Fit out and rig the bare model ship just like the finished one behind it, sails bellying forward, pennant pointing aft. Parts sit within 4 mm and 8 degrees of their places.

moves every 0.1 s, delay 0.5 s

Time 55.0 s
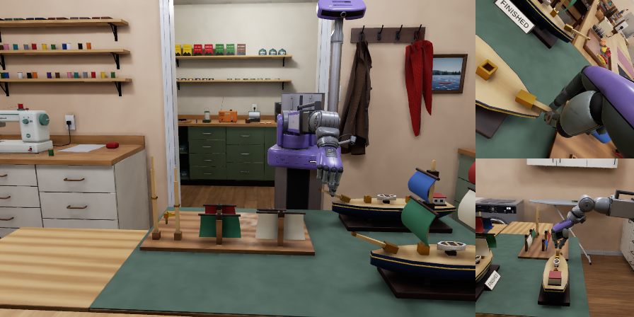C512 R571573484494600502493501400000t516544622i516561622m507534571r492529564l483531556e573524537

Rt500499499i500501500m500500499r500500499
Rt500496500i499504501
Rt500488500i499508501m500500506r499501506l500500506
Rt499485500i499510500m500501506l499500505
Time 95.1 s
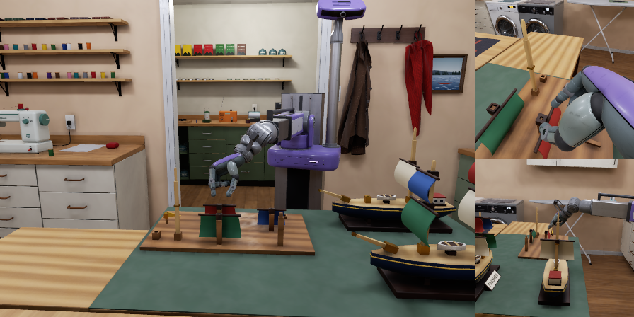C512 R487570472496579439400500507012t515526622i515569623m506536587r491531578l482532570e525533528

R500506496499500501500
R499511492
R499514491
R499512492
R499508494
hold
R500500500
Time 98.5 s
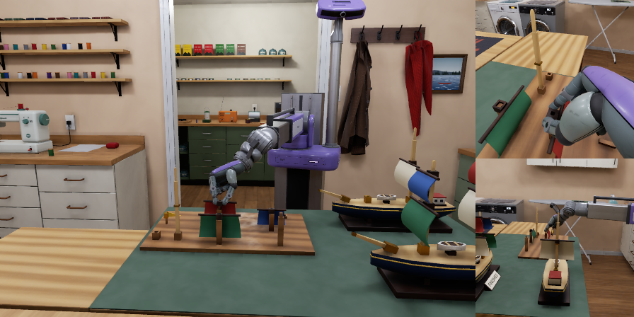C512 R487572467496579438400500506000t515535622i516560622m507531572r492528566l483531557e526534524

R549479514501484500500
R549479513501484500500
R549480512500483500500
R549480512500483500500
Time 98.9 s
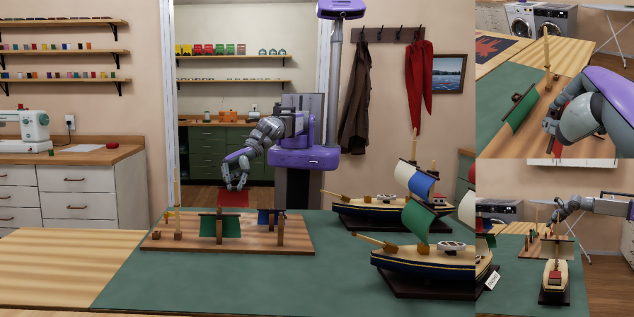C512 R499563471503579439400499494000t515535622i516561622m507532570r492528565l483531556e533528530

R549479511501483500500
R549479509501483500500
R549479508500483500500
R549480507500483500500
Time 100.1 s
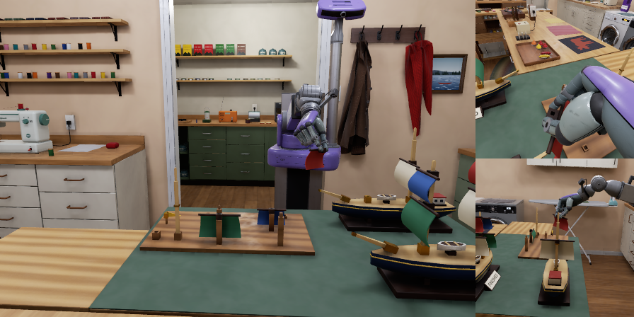C512 R567537483541581458431498427000t515535622i516561622m507532570r492528565l483531556e567504550

R550478497501483499500
R551478497500482499500
R550479496500483500500
R545482496501485500500t503515494
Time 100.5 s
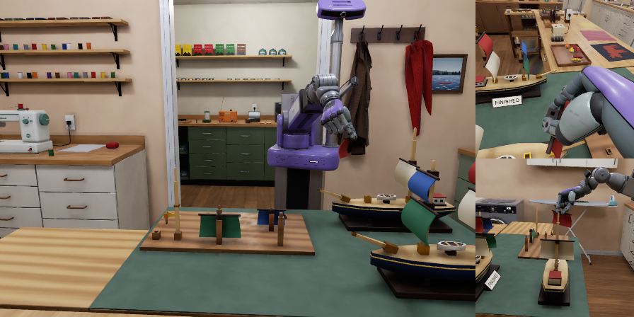C512 R590528483549582470451498413000t515535622i516561622m507532570r492528565l483531556e577497547

R539486497501487499500
R528493498500490499500
R518499498500493500500
R508504499
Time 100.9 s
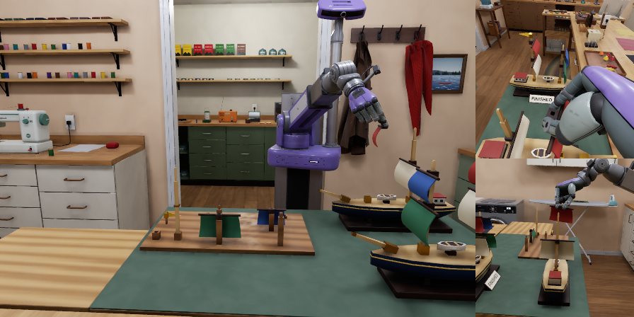C512 R612519482554583484474498403000t515535622i516561622m507532570r492528565l483531556e588488540

R502507500
R499505501500500499500
hold
hold
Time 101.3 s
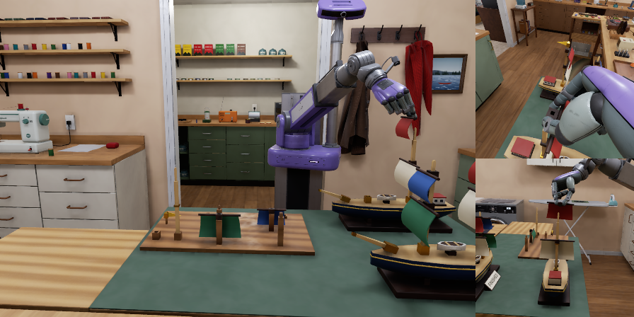C512 R627515481556583494491499400000t516536622i516561622m507532570r492528565l483531556e595485534

hold
hold
hold
hold
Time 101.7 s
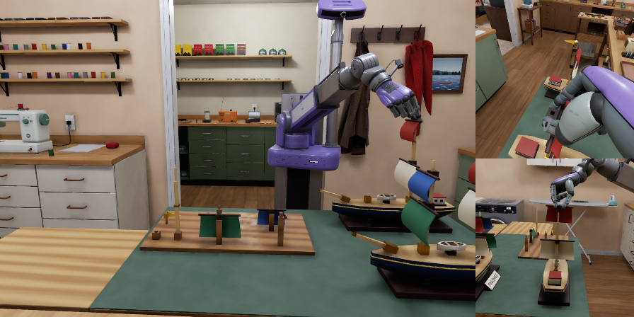C512 R629517480556583495493499400000t516536622i516561622m507532570r492528565l483531556e595487534

hold
R498500501
R497502500501499500500
R497504499502499500500
R498504499
R498504500501500500500
R499504501
R499504501
R499504501t501515494
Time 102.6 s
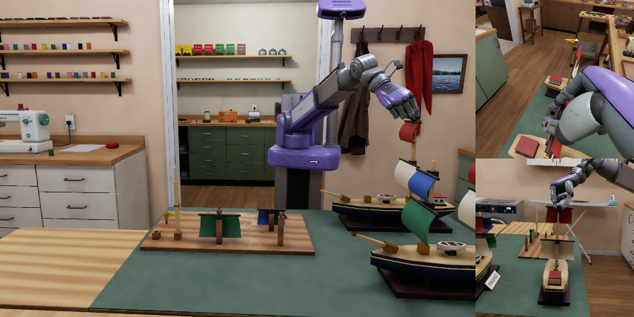C512 R628519480556583497494501400000t516536622i516561622m507532570r492528565l483531556e594488533

R499505501
R500505501
R500505501
R499504501
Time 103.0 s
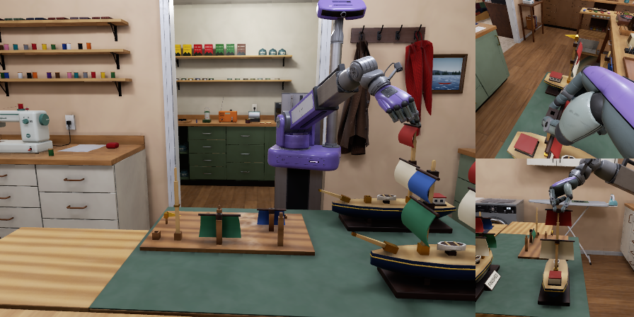C512 R628521480556583498494502400000t516536622i516561622m507532570r492528565l483531556e594489532

R499504501
R499504501
R499504501
R499504501
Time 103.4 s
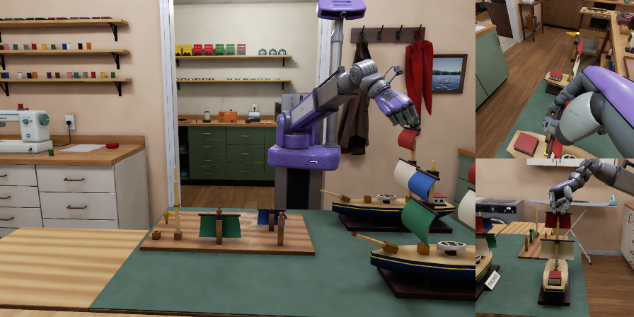C512 R628523480556583498494502400000t515536622i516561622m507532570r492528565l483531556e594492532

R500505501
R500505501
R499504501
R499503501
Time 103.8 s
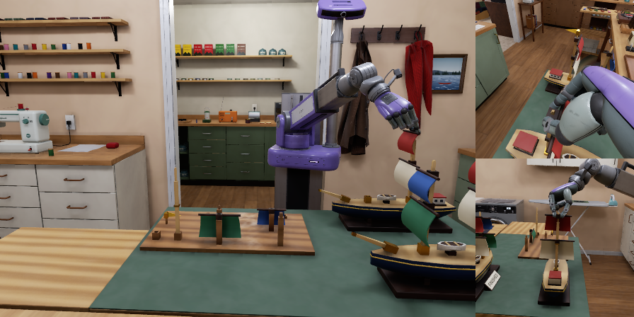C512 R628526480556583498494502400000t515536622i516561622m507532570r492528565l483531556e594494532

R499503501
R499502501
R499501501
hold
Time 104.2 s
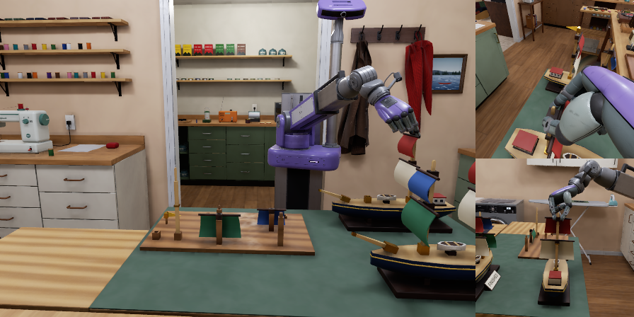C512 R628528480556583498494502400000t515536622i516561622m507532570r492528565l483531556e594496532

hold
R499499501
hold
hold
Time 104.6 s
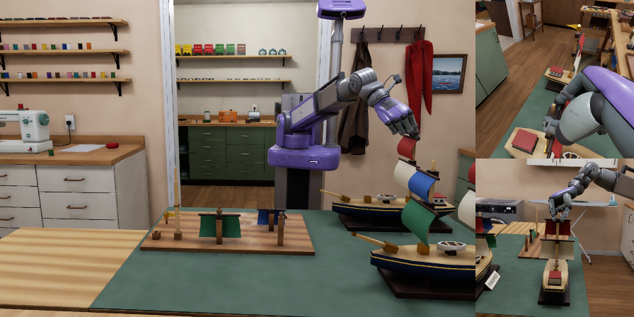C512 R628529480556583498494502400000t516536622i516561622m507532570r492528565l483531556e594497532

hold
R499499501
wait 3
Rt501511496i502489497
Rt500504499i500496499r500500499
Rt500499500i500501500r500500501
Rr499500500
Rt500499500r500500499
Rt500499500i500501500r500500499
Rt500497500i500503500
Rt500496499i500504500
Rt500496500m500500503r500500502l500500502
Rt500494500i500504500r500500503l500499505
R499498501i499503501m500502510r499502506l499500507
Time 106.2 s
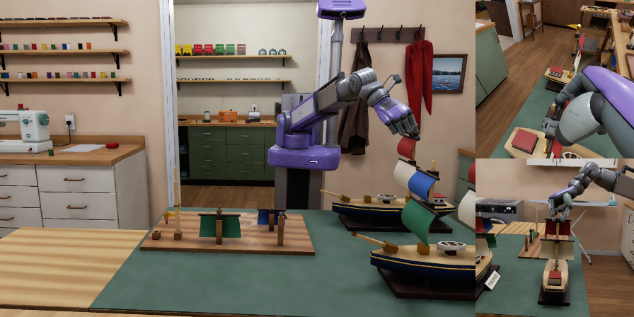C512 R628529480556583498494502400000t516534622i516563622m507532570r492528565l483531556e594497532

R497496501m500501507r500502506l499501510
R494492501m500501508r500501505
R490488501i500499500m500501506r500501503
R485487501501500501500r500501503
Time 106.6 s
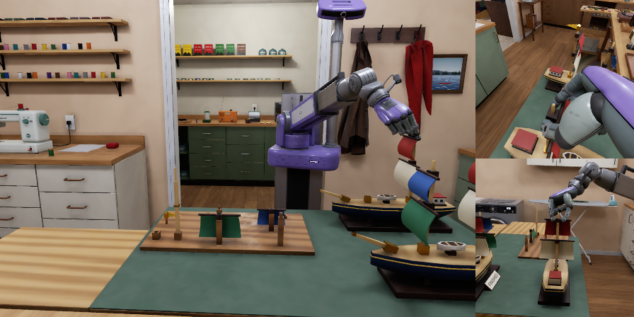C512 R628529480556583498494502400006t515529622i516568622m507532572r492528567l483531558e594497532

R476491501501500502500m499501503r500501503l501501502
R467496501500500503500m499502503l501501502
R457503500500500504500l500501502
R450508499500500505500r499500501
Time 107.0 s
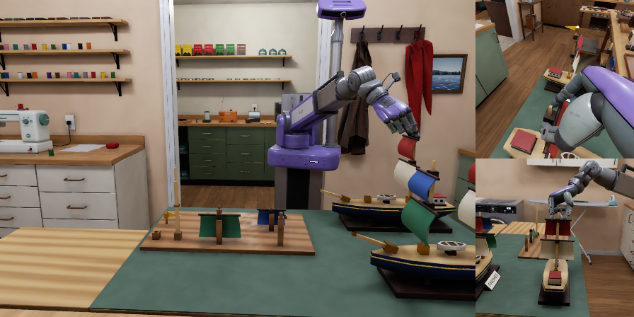C512 R626526480556583498494502400010t515526622i515570623m507534582r492530574l482531567e592494532

R448511499500500505500m500501501
R448512500500500506500
R449513500500500506500l501500501
R448514500500500506500
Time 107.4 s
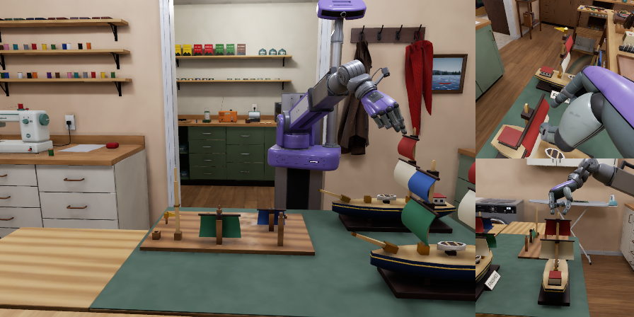C512 R612525480552585499494502400011t515526622i515569623m506536586r492531577l482532569e582492532

R448514499500500506500
R448514499500500506500
R449514500500500506500
R448514500500500506500
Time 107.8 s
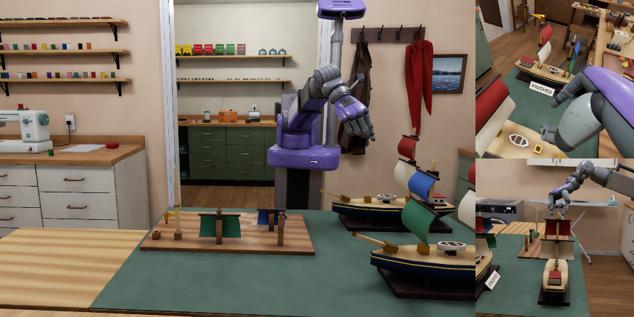C512 R590531480546589499494502400012t515526622i515569623m506536587r491531578l481532570e566495532

R448514500500500506500
R448514500500500506500
R449513500500500506500
R449514500500500506500
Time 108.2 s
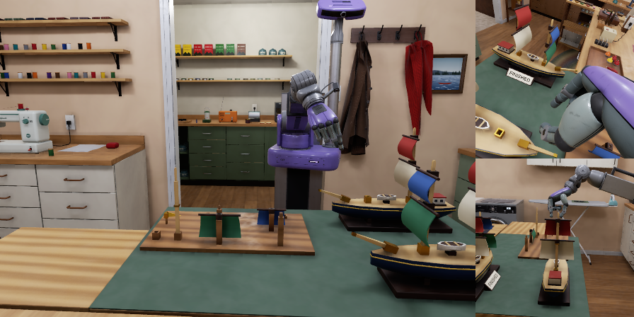C512 R567537479538592499494502400012t515526622i515569623m506536587r491531579l482532570e551499532

R448514500500500506500
R448514499500500506500
R449514499500501506500
R449514500500501506500
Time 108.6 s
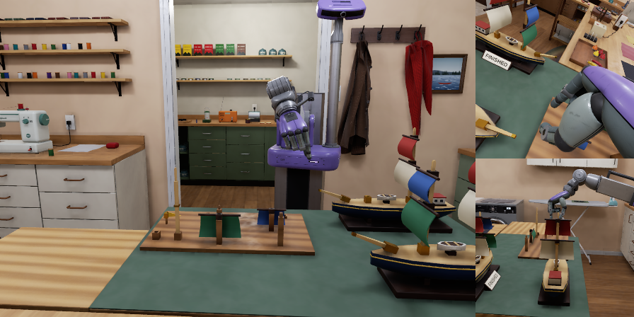C512 R545544479531595499494501400012t515526622i515569623m506536587r491531579l482532570e535503531

R449514500500500506500
R449514500500500506500
R449514500500500506500
R449514500500500506500
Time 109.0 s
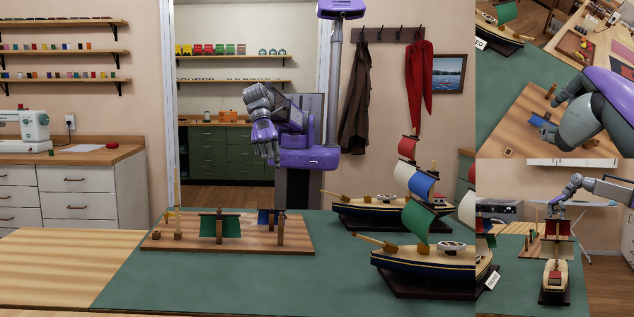C512 R522551479523597500493501400012t515526622i515569623m506536587r491531579l482532570e519507530

R449514500500500506500
R448514500500500506500
R449514499500500506500
R449514500500501506500
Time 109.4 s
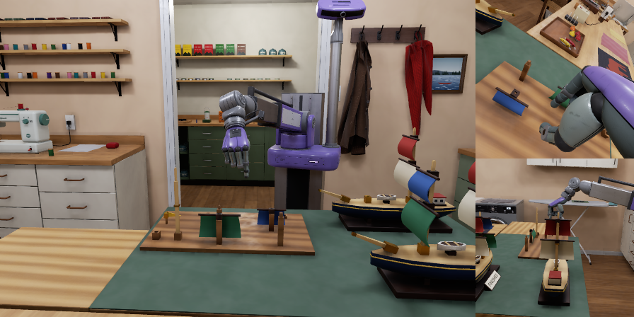C512 R500557479515599500493501400012t515526622i515569623m506536587r491531579l482532570e503512528

R450515500500501506500
R451515500499500506500
R454515500499500506500
R459514500500500505500
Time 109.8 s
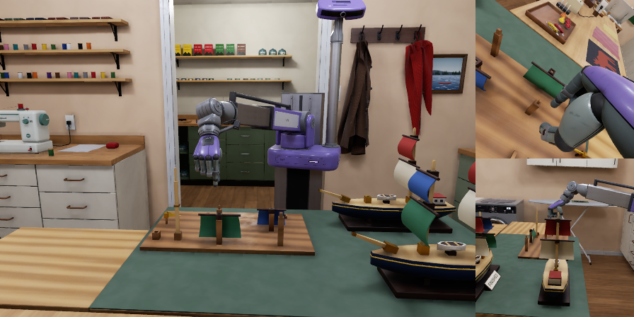C512 R477564478507600500494501400012t515526622i515569623m506536587r491531579l482532570e486517527

R470512500500500504500
R480511501500500503500
R491510501
R498509501
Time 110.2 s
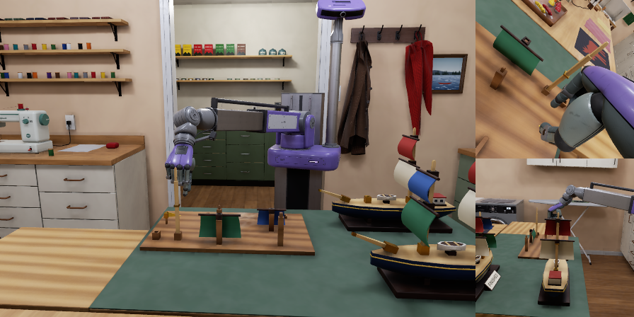C512 R456571478499600500493500400012t515526622i515569623m506536587r491531579l482532570e470523526

R500505501
hold
hold
hold
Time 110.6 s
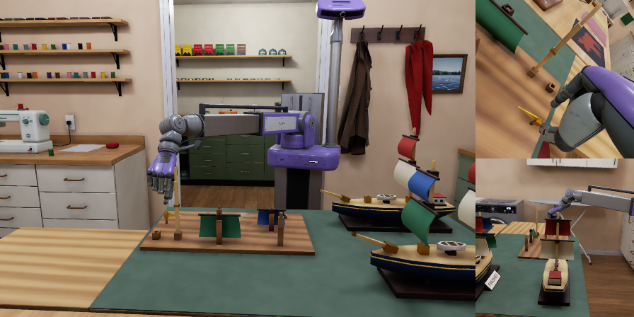C512 R446577478495600501493500400012t515526622i515569623m506536587r491531579l482532570e463527525

hold
hold
R502498501
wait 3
R500503501
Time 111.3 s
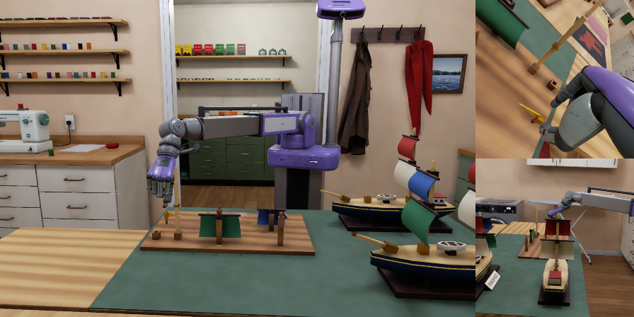C512 R446578478495600501493500400012t515526622i515569623m506536587r491531579l482532570e463529525

R499508501499500501500
R499514501
R499518501500501501500
R499516501
R499510501
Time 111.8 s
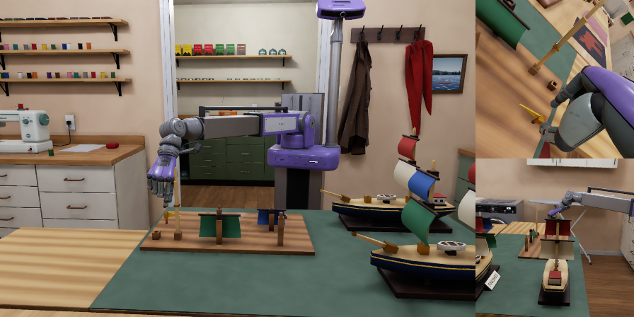C512 R446578478495600501493500400012t515526622i515569623m506536587r491531579l482532570e463529525

R500505501
hold
hold
hold
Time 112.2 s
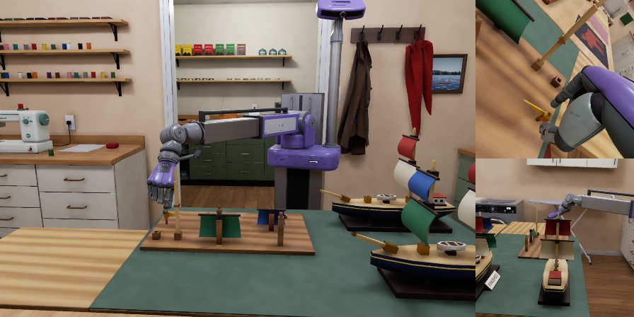C512 R446585478493600500493500400012t515526622i515569623m506536587r491531579l482532570e464535525

Rt499503500i500495499
Rt500504500i501493499
Rt500504500i501495499
Rt500504500i500500501
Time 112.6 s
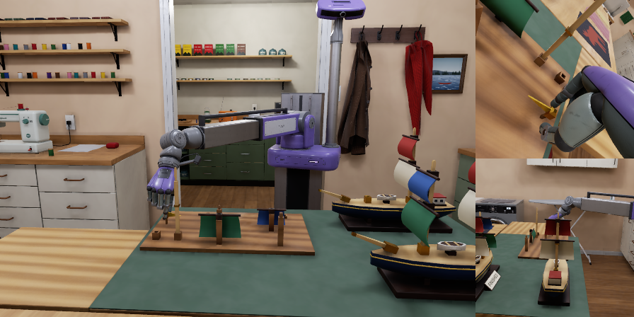C512 R446587478493600500492500400012t515526622i515569623m506536587r491531579l482532570e464537525

Rt500503500
Rt500503500
Rt500504500i500498499
Rt500504500i501496499
Rt500504500i500498500
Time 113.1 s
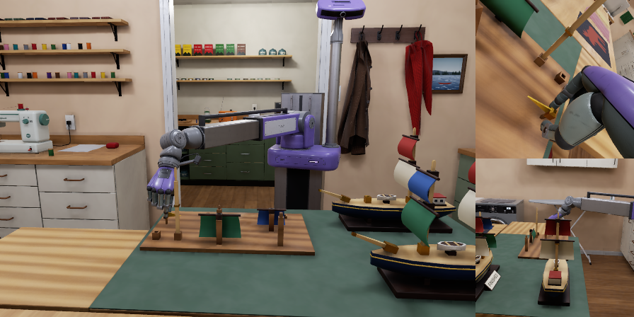C512 R446587478493600500492500400005t515530622i516564622m506536587r491531579l482532570e464537525

Rt500503500i499507501
Rt500501499i499505500
Rt500507497i500495499m500499497r500499497l501500498
Rt501512495i502486497m500498496r501499496l501499496
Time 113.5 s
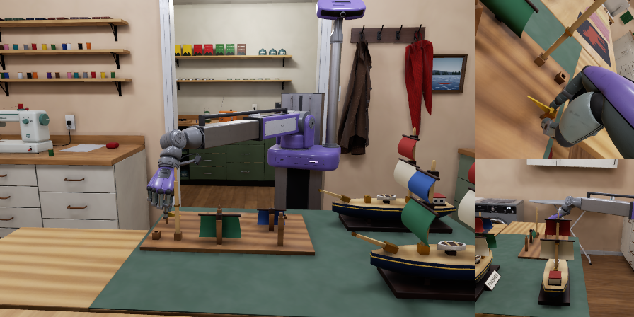C512 R446587478493600500492500400000t515534622i516563622m506536587r491531579l482532570e464537525

Rt500500501i500500501m500500501r501500500l500500501
Rt500498501i500504501m500501502r500501501
Rt500504499i500498500m500500499r500500499l501500501
Rt501513495i501488497m500498496r500499496l502499496
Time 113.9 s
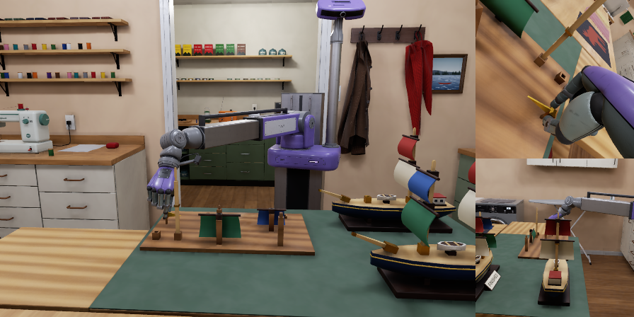C512 R446587478493600500492500400000t515538621i515566622m506536586r491531578l482532570e464537525

Rt502514495i502486497
Rt501514495i502487497m501498496r500499496l502499496
Rm501498496r500499496l501499496
Rm501498496r500499496l501499496
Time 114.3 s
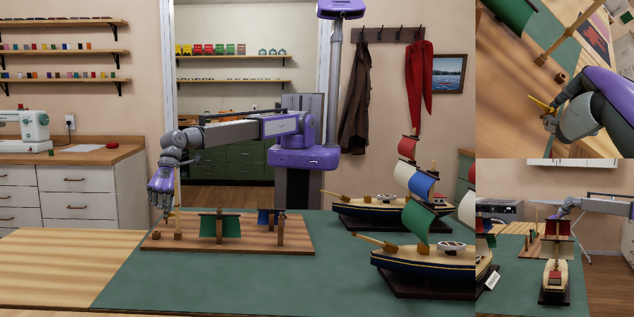C512 R446587478493600500492500400000t515539621i516565623m506536586r492531578l482532570e464537525

Rm500499496r500499496l501500496
Rm500499496r500499496
Rm500499496r500499496l501500498
Rm500499496r500499496l500500498
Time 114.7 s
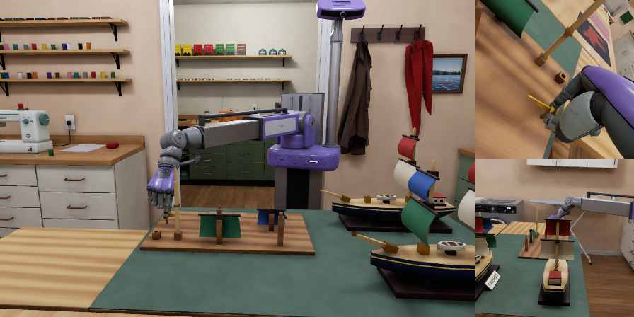C512 R446587478493600500492500400000t515540621i516562622m507534582r492530573l483530564e464537525

R500496501m500499496r500499496
R500491501t502514494m500499496l500501499
R502486501m500499496r500500497l500501499
R505482501m500499496
R513479502m500499496
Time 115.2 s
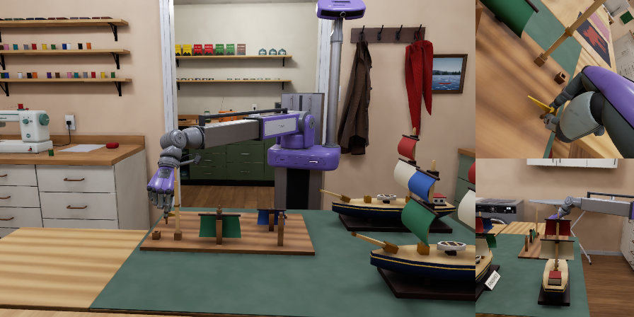C512 R446587478493600500492500400000t515540621i516562622m507534578r492528568l484530559e464537525

R526476502
R539476502500500499500m500500498r499501498
R547476502
R551477503
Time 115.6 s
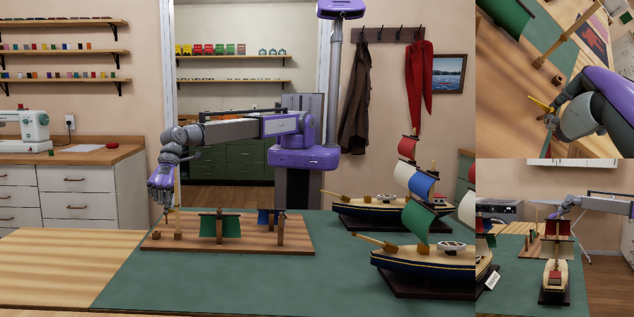C512 R446582478493600500492500400000t515540621i516562622m507533573r492528565l483531557e464532525

R553478503500499499500
R554479503
R553480503500500499500
R552480502500500498500
